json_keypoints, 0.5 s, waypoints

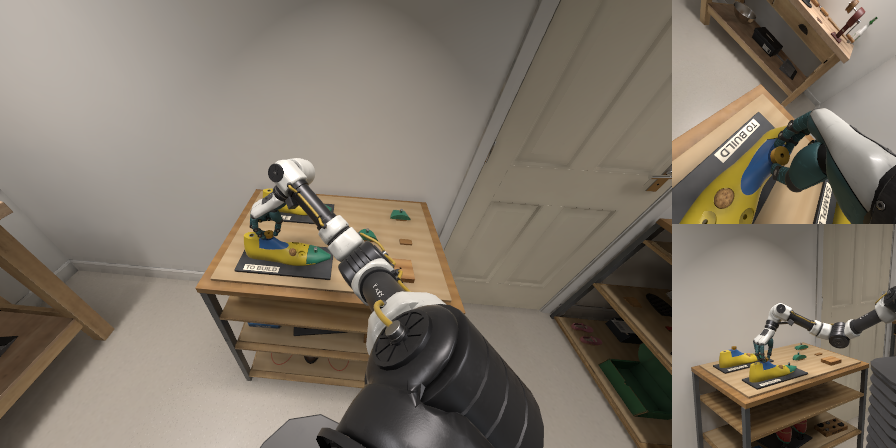R 539 -433 918, 0 0 -100, 74 67 0, 20, tips 15 27 124, 24 62 126, 6 63 125, -10 41 62, -21 40 56. Base. Head -56 38. Camera 67 -76 1435, 41 -65 -64, -82 -57 4
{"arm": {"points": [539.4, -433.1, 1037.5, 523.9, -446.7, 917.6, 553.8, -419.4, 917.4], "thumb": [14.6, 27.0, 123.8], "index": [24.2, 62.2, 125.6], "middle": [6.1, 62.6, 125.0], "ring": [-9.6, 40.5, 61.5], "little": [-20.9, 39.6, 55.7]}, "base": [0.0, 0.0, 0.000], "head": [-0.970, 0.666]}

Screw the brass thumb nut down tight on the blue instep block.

{"arm": {"points": [538.7, -433.0, 1037.8, 526.1, -429.0, 917.9, 549.9, -436.7, 917.8], "thumb": [17.3, 43.1, 120.1], "index": [22.1, 52.2, 122.6], "middle": [6.1, 54.7, 122.0], "ring": [-9.6, 41.4, 57.1], "little": [-21.3, 41.0, 51.7]}}
